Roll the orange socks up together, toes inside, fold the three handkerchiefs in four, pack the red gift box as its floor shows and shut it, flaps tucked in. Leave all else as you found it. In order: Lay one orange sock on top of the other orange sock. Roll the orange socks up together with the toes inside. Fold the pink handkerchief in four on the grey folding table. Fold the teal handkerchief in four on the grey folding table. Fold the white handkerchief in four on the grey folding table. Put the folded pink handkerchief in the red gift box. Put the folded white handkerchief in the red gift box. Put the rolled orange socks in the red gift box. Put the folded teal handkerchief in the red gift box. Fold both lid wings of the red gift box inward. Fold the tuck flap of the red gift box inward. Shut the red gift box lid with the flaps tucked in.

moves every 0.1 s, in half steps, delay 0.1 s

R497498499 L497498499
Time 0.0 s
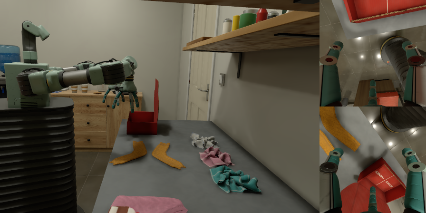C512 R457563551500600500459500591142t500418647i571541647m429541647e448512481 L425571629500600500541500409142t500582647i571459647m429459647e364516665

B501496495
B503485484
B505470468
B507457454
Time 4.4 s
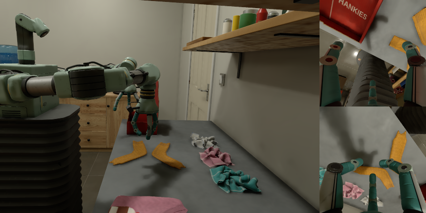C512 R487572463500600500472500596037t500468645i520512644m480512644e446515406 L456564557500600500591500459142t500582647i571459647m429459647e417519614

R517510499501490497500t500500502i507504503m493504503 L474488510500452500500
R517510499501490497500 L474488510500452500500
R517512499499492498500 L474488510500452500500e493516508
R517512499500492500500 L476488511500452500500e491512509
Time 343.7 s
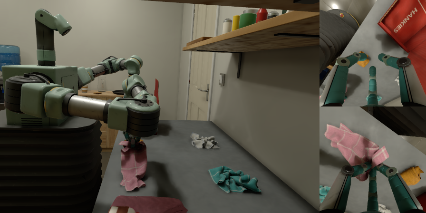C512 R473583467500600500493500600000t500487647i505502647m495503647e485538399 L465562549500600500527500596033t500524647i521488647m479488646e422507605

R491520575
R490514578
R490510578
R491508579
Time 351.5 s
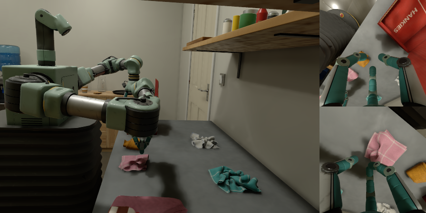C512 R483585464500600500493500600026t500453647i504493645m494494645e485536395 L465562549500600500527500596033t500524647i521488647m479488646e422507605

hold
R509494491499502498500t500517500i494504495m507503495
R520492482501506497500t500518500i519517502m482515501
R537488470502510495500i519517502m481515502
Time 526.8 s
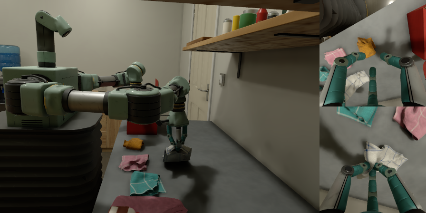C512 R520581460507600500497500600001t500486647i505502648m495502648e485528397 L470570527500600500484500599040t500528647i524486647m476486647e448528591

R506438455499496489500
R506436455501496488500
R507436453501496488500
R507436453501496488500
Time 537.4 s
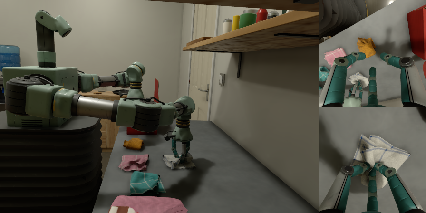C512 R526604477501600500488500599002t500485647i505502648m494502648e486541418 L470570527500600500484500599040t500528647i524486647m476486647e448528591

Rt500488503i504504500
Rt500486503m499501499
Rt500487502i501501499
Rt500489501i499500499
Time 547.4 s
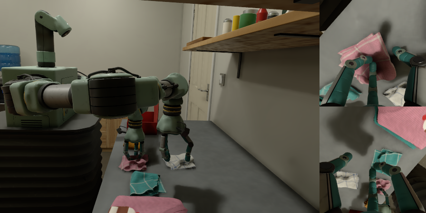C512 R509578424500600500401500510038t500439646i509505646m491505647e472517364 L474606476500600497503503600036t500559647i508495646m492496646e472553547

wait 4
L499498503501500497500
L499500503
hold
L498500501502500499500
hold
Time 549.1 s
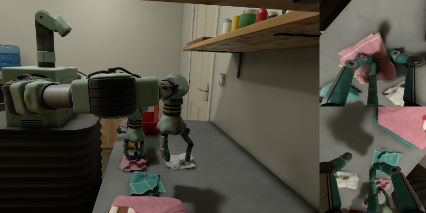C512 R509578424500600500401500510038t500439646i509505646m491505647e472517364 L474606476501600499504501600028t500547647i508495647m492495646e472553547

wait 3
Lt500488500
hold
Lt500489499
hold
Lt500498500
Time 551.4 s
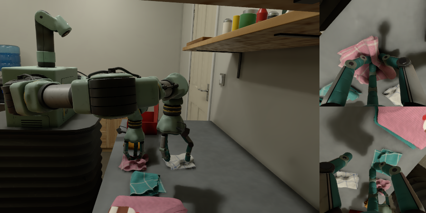C512 R509578424500600500401500510038t500439646i509505646m491505647e472517364 L474606476501600499503501600013t500524647i508495647m492495646e472553547

Lt500494500i496503500m504503500
Lt500495500i495503500m505503500
Lt500495500i494503499
Lt500494500i498501499m506503499
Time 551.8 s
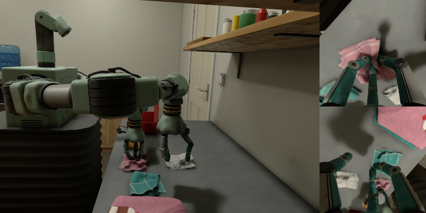C512 R509578424500600500401500510038t500439646i509505646m491505647e472517364 L474606476501600499504501600004t500517647i506497648m495497648e472553547

L497502504t500494499
Lt500497499i496502498m504502498
Lt500492496i487507493m512507493
L496500502t500486493i479511487m519511487
Lt500481490i474514482m524514481
L496502502i475513482
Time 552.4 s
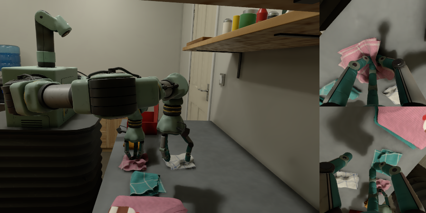C512 R509578424500600500401500510038t500439646i509505646m491505647e472517364 L474606476501600499503501600002t500515647i506498648m495497649e472552547

hold
hold
L498500501
hold
hold
L496502502
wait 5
L498492501
L498486501
L498474501501500502500
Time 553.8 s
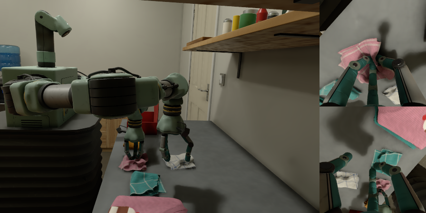C512 R509578424500600500401500510038t500439646i509505646m491505647e472517364 L474605476501600499503501600001t500515647i506499648m496498648e472552547

L498462501503500501500
L496452502
L498446501
L497444504501498502500
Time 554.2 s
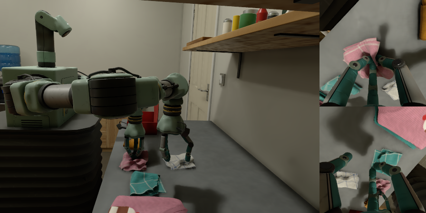C512 R509578424500600500401500510038t500439646i509505646m491505647e472517364 L474600476500600500504500600001t500515647i506499648m496498648e474549546

L499442503500494500500
L500442504500494500500
L499440507500494500500
L499440507500494500500
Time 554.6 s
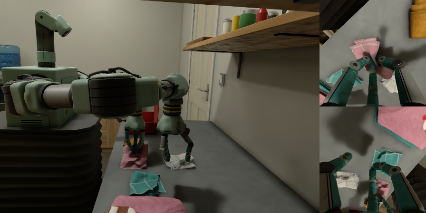C512 R509578424500600500401500510038t500439646i509505646m491505647e472517364 L474592477500600500501500600001t500515647i506499648m496498648e475543546

L500442509500494500500
L501446511500494500500
L501450511
L501458511
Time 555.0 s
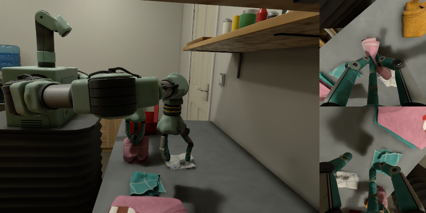C512 R509578424500600500401500510038t500439646i509505646m491505647e472517364 L475583478500600500498500600001t500515647i506499648m496498648e475537546

L502466508500498500500
hold
hold
hold
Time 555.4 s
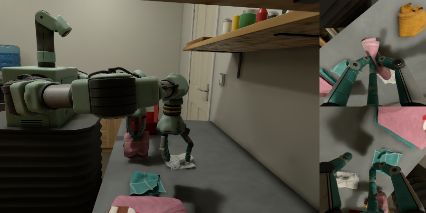C512 R509578424500600500401500510038t500439646i509505646m491505647e472517364 L475579479500600500497500600001t500515647i506499648m496498648e475534547

L496496502
hold
hold
hold
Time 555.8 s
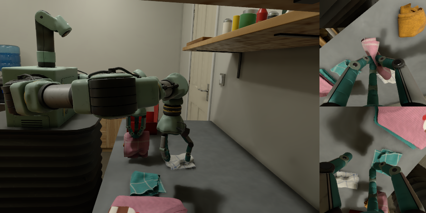C512 R509578424500600500401500510038t500439646i509505646m491505647e472517364 L475578479500600500497500600001t500515647i506499648m496498648e475533547

hold
hold
hold
hold
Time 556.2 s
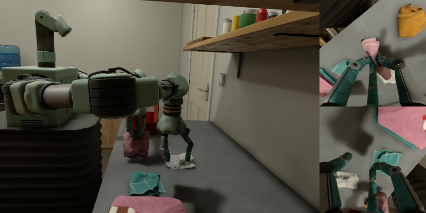C512 R509578424500600500401500510038t500439646i509505646m491505647e472517364 L475578479500600500497500600001t500515647i506499648m496498648e475533547

hold
hold
hold
hold
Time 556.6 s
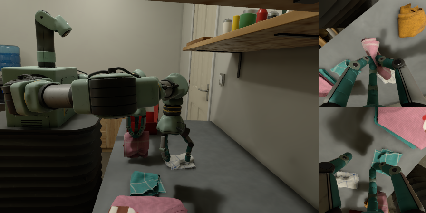C512 R509578424500600500401500510038t500439646i509505646m491505647e472517364 L475578479500600500497500600001t500515647i506499648m496498648e475533547

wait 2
L499488507
L499478516500498500500
L498462529500496500500
L499450540
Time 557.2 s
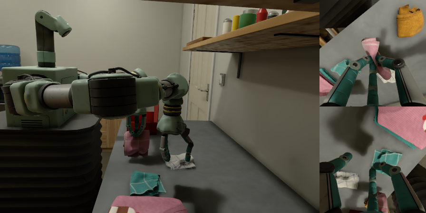C512 R509578424500600500401500510038t500439646i509505646m491505647e472517364 L475577480500600500497500600001t500515647i506499648m496498648e475532548

L498440552500494500500
L498436563
L498440572500496500500
L498448580
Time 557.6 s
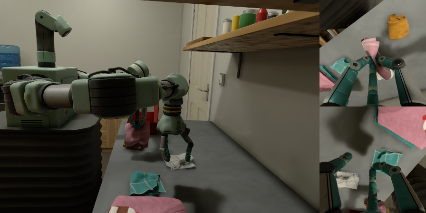C512 R509578424500600500401500510038t500439646i509505646m491505647e472517364 L475568488500600500494500600001t500515647i506499648m496498648e473527554

L497458588500498500500
L497466592
L498472594
L498474594
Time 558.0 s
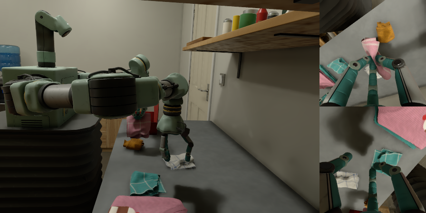C512 R509578424500600500401500510038t500439646i509505646m491505647e471517364 L475562501500600500493500600001t500515647i506499648m496498648e468522566

L496478595
L496480595
L496484595
L496486595
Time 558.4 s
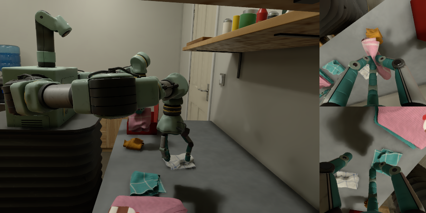C512 R509578424500600500401500510038t500439646i509505646m491505647e472517364 L475559514500600500493500600001t500515647i506499648m496498648e459519579

L494490596
L495492597
L495496597
L495496597
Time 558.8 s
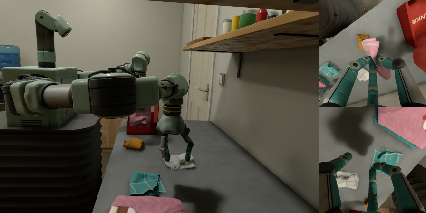C512 R509578424500600500401500510038t500439646i509505646m491505647e472517364 L475557531500600500493500600001t500515647i506499648m496498648e448517590

L496496595
L496498595
L494498596
L494498596
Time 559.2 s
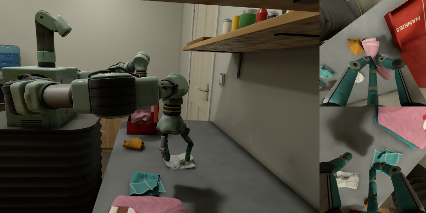C512 R509578424500600500401500510038t500439646i509505646m491505647e472517364 L475557546500600500493500600001t500515647i506499648m496498648e436517599

L494498596
L494498596
L493498594
L493498594
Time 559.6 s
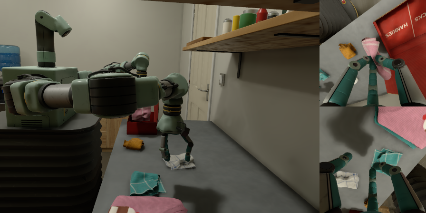C512 R509578424500600500401500510038t500439646i509505646m491505647e472517364 L474557561500600500493500600001t500515647i506499648m496498648e425518605

L493500589
L494500582
L494500567
L495498551
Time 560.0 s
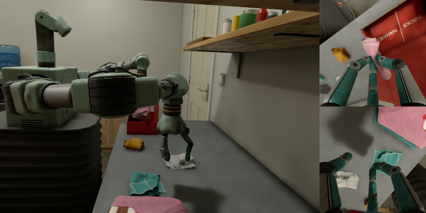C512 R509578424500600500401500510038t500439646i509505646m491505647e472517364 L474558575500600500493500600001t500515647i506499648m496498648e416518608

L497498530
hold
hold
L498496501
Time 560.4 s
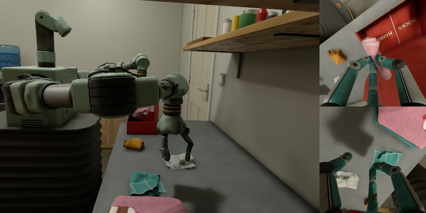C512 R509578424500600500401500510038t500439646i509505646m491505647e472517364 L474558580500600500493500600001t500515647i506499648m496498648e413519610

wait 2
L497504499
L499512498
L499524498
L499532498
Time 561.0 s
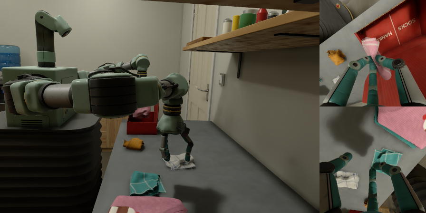C512 R509578424500600500401500510038t500439646i509505646m491505647e472517364 L474559580500600500493500600001t500515647i506499648m496498648e413519610

L500540500
L500546500499500498500
L501550497
L500552496
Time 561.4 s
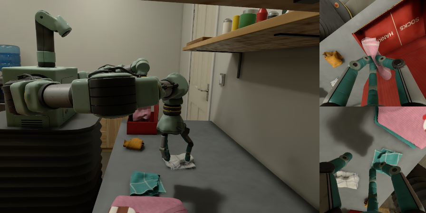C512 R509578424500600500401500510038t500439646i509505646m491505647e472517364 L474566580500600500493500600001t500515647i506499648m496498648e412522610

L500552491
L500552487
L500550482
L500550480
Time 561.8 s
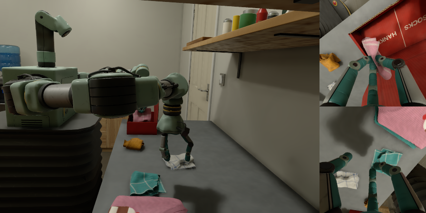C512 R509578424500600500401500510038t500439646i509505646m491505647e472517364 L474574579500600500493500600001t500515647i506499648m496498648e412525610

L499548489
L497546504
L496542520
L495538531
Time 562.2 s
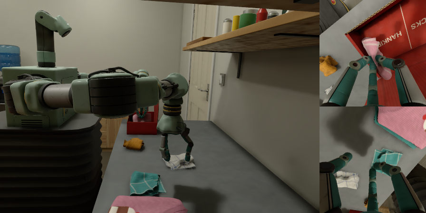C512 R509578424500600500401500510038t500439646i509505646m491505647e472517364 L475582578500600500493500600001t500515647i506499648m496498648e412528610

L496536537
L495534540
L495534540
L495534542
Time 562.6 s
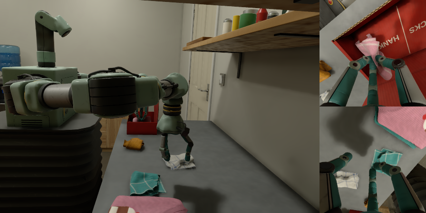C512 R509578424500600500401500510038t500439646i509505646m491505647e472517364 L474588584500600499493501600001t500515647i506499648m496498648e409529611

L495534540
L496534539
L496536537
L496536537
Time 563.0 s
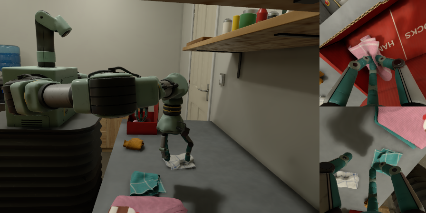C512 R509578424500600500401500510038t500439646i509505646m491505647e472517364 L474594590500600499493501600001t500515647i506499648m496498648e406531612

L496536533
L497534530
L495528522
L497522517
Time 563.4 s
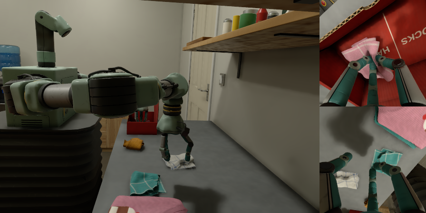C512 R509578424500600500401500510038t500439646i509505646m491505647e472517364 L473600596500600500493500600001t500515647i506499648m496498648e405532612

hold
hold
L498500501
hold
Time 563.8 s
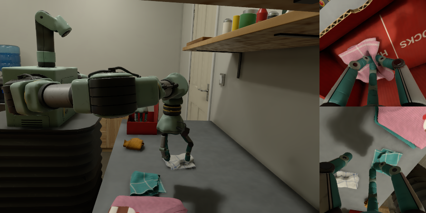C512 R509578424500600500401500510038t500439646i509505646m491505647e472517364 L473603598500600500493500600001t500515647i506499648m496498648e405533612

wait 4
L498496496
L499494494
hold
hold
L499496498
